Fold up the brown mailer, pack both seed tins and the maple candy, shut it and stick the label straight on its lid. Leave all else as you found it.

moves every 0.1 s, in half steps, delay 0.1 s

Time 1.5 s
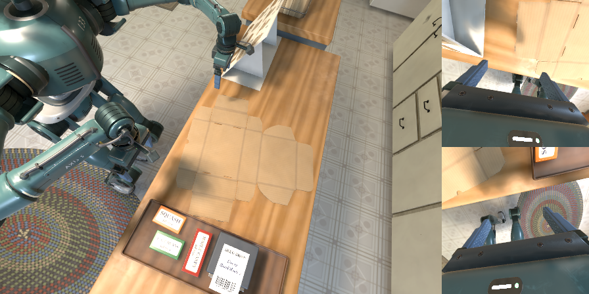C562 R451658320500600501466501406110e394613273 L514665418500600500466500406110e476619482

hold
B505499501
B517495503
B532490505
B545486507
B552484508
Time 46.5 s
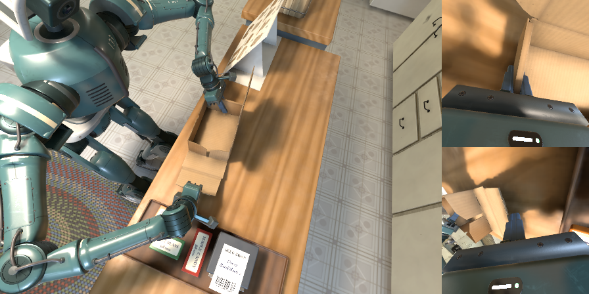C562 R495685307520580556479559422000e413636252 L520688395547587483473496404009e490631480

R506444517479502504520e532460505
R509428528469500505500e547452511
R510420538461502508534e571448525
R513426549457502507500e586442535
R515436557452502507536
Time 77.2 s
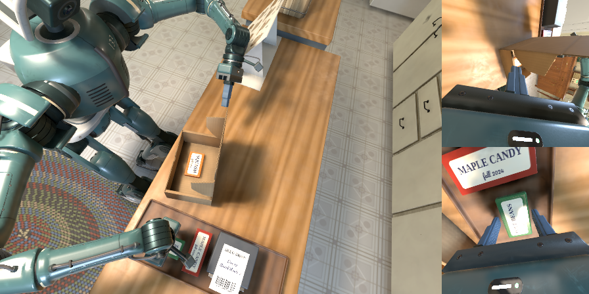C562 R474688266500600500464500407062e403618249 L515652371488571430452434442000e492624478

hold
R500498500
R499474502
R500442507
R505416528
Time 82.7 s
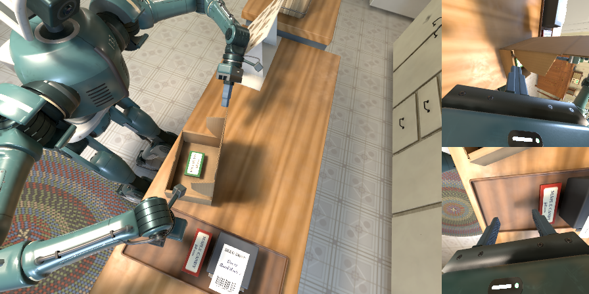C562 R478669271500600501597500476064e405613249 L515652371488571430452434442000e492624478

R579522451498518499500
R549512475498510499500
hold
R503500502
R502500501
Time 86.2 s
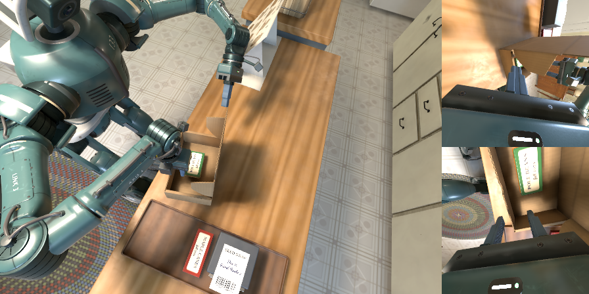C562 R477667320500600499599500483049e429608259 L515652371488571430452435442000e492625478

R558504575
R536502542
L500500500
hold
hold
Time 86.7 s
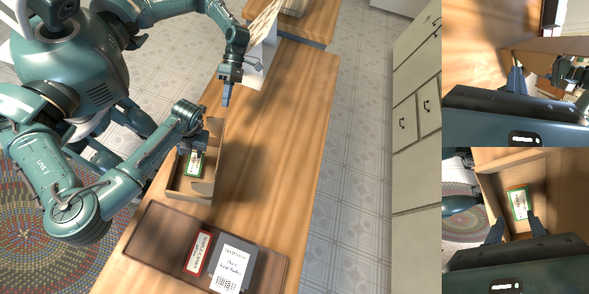C562 R487668333500600500599500483049e446606271 L515652371488571430452434442000e492624478

R466498459
R432496422
R426494395500500500500
R442496393e392508435
R459496382e389510445
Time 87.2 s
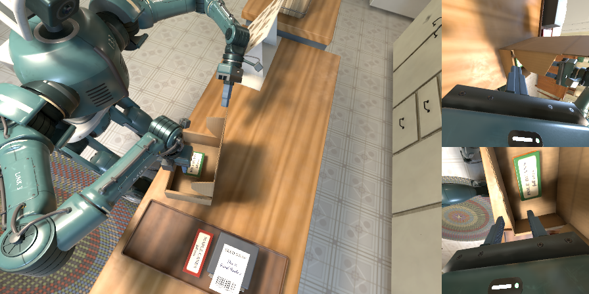C562 R475667317501600501599500483049e432608260 L515652371488571430452434442000e492624478

R472496373e393516457
R479498372499500502500e403522467
R485500381499500502505e420520479
R507504391499504502500e449510489
R535510400499510502509
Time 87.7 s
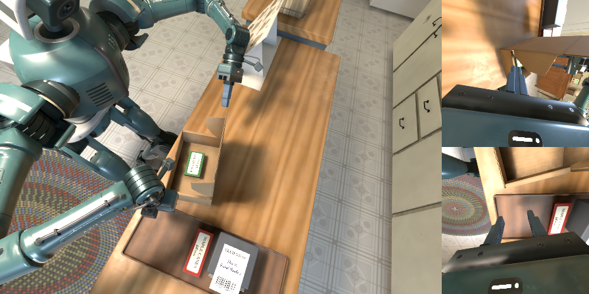C562 R469666286500600501599500483053e405612250 L515652371488571430452434442000e492624478

R571518409497514501500
R595526419498518499506
R601526433500518500500
R583522451500516500500
R550512473
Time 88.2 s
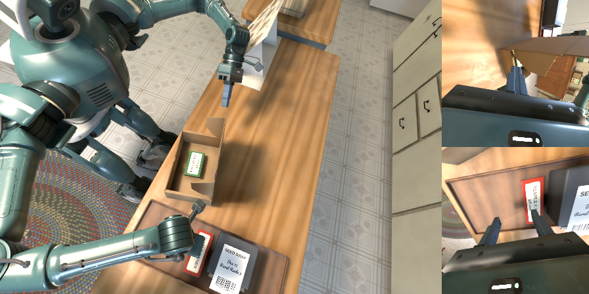C562 R488672264499600501595501470064e413614251 L515652371488571430452435442000e492624478

hold
R504500500
hold
R501508503498502499506
R493544508e497508498
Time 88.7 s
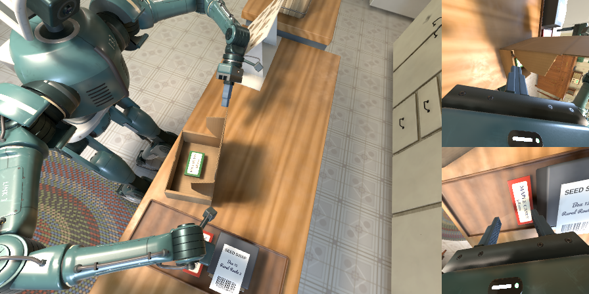C562 R492673261500600501595500467064e418614253 L515652371488571430452434442000e492624478

R485578510e493518496
R487574506
R494544503
R487520506
R476506509
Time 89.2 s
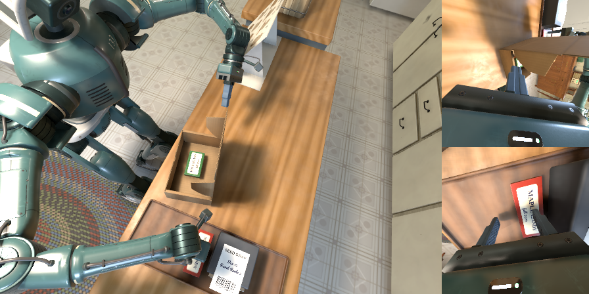C562 R490686263500600500594500467070e418618252 L515652371488571430452434442000e492624478

R469506510
R470502508499500502500
R484486504
R504468498499500502506
R534452489
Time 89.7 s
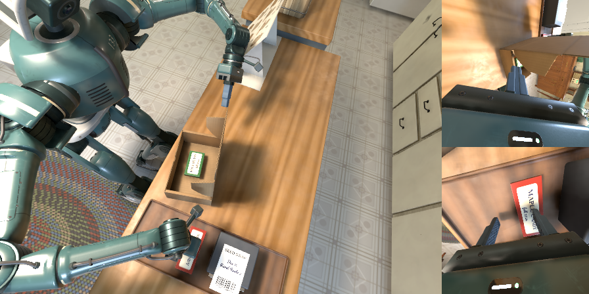C562 R485685265501600499594499466070e412618251 L515652371488571430452434442000e492624478

R550452485502500501500
R539470488
hold
hold
R500500500
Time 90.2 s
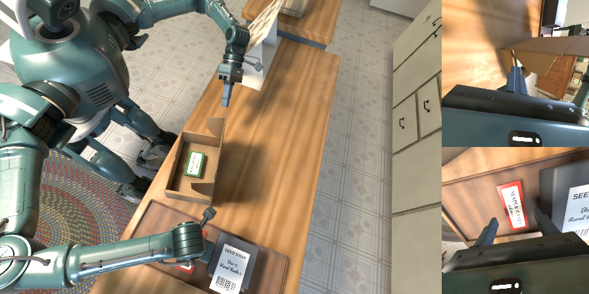C562 R492677263500600500594500466076e418616253 L515652371488571430452434442000e492624478

hold
hold
R500522500500500500495
R498542499500498500490
R498550499e500510500
R498542499
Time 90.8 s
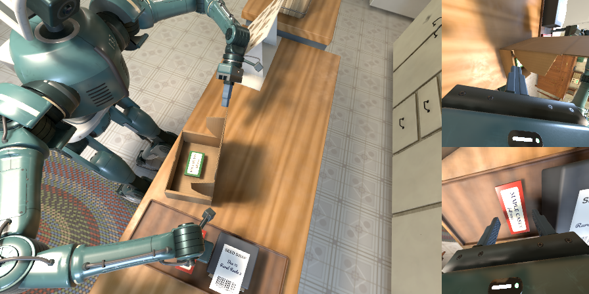C562 R492683262500600500594500467066e419617253 L515652371488571430452434442000e492624478

R500528500
R500516500500500500483
R500506500
R500504500
R500504500
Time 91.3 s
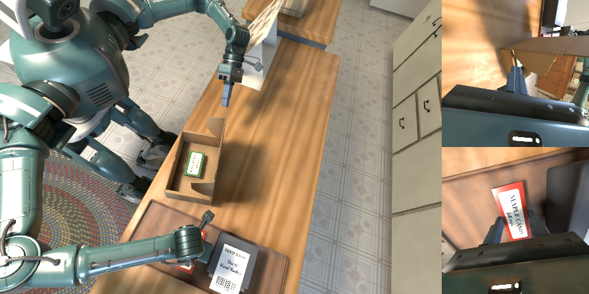C562 R492688262500600500595500467051e419619253 L515652371488571430452434442000e492624478

R500500500
R500476500
R501446505
R504418525
R501408547
R470428556500498500500e481470496
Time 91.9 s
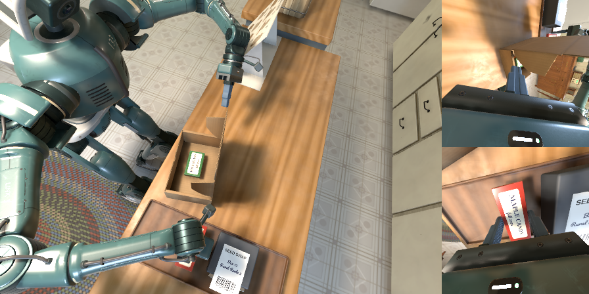C562 R492676266500600500594500467051e419616253 L515652371488571430452434442000e492624478

R431456555500496500500e452482486
R397478551500492500500e424496479
R388486554500490500500e419504481
R418492562499490502500
R457496575500490500500
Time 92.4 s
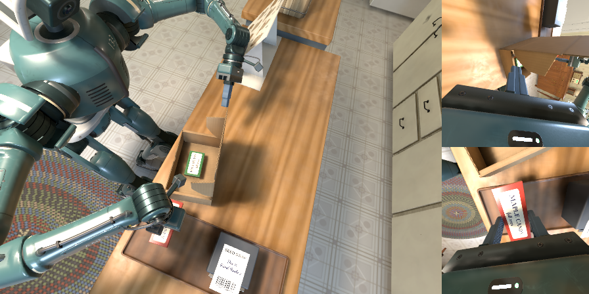C562 R472667281501600499596499473051e406612250 L515652371488571430452434442000e492624478

R492502594502488501500
R511504613502488501500
R521502623502490501500e600476535
R526502623500494500500e606474545
R543504622e616480560
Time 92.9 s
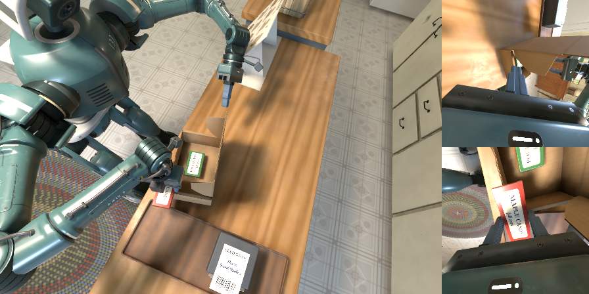C562 R472667307500600499598500482051e417610253 L515652371488571430452434442000e492624478

R562504617502498501500e618486572
R566504598
R558504575
R535502539
R514500512
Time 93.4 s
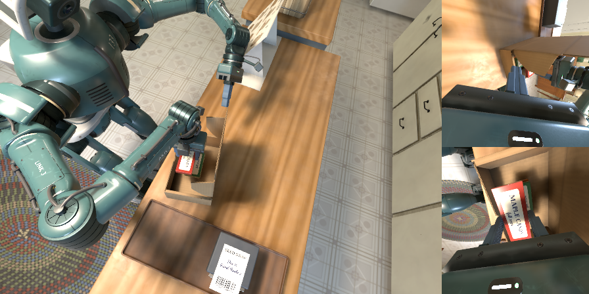C562 R487668332499600499599500483051e444606270 L515652371488571430452435442000e492624478

hold
R501500498501500498500
R504506498
R512542495
R519574495
